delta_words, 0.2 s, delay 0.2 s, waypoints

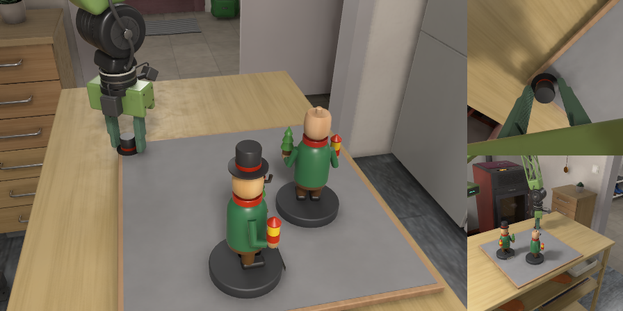R -205 481 732, -1 100 1, 95 1 -31, 45. Camera 1319, 0 56 83, 100 0 0

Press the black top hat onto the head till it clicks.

R down 1 tipnear 1 close 23
